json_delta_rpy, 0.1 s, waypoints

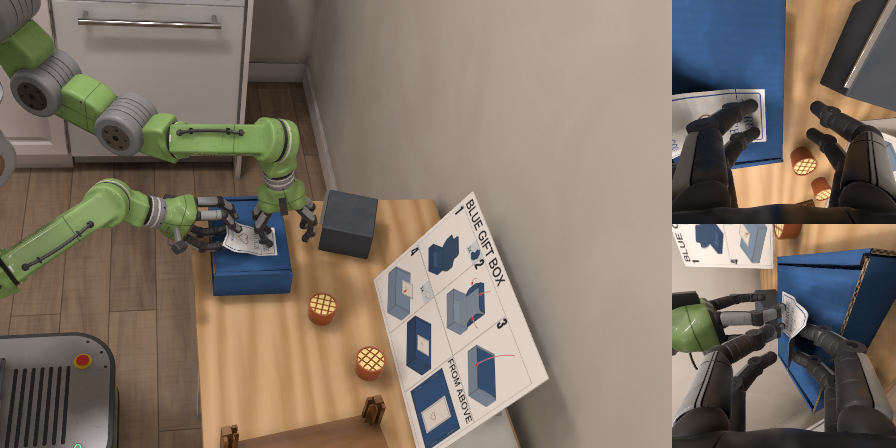R 493 -56 106, 90 11 -42, -41 -5 -91, 25, tips 18 -17 146, 18 24 148, -18 17 146, -18 -17 147. L 609 -55 87, 18 -1 -98, 98 -1 18, 58, tips 18 37 146, 18 -37 147, -18 -37 147, -18 36 146. Base. Camera 360 -1131 1264, 22 67 -71, 98 -16 14

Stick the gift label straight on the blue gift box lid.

{"right": {"position": {"x": -5.0, "y": -1.6, "z": 2.0}, "rotation": {"roll": 0.0, "pitch": -0.2, "yaw": -0.7}, "grip": 0.06, "thumb": {"thumb_x": -0.1, "thumb_y": 0.1, "thumb_z": 0.0}, "index": {"index_x": 0.0, "index_y": -5.1, "index_z": -2.1}, "middle": {"middle_x": 0.0, "middle_y": -0.9, "middle_z": -0.1}, "ring": {"ring_x": 0.0, "ring_y": -0.1, "ring_z": 0.0}}, "left": {"position": {"x": -0.6, "y": -0.2, "z": -8.8}, "rotation": {"roll": -0.1, "pitch": -0.2, "yaw": 0.1}, "grip": 0.48, "thumb": {"thumb_x": 0.8, "thumb_y": -1.1, "thumb_z": 0.0}, "index": {"index_x": 0.0, "index_y": -2.1, "index_z": 1.3}, "middle": {"middle_x": 0.0, "middle_y": -2.1, "middle_z": 1.0}, "ring": {"ring_x": 0.0, "ring_y": -0.7, "ring_z": 0.0}}, "base": {"forward": -0.1, "left": -0.3, "turn_left": 0.0}}
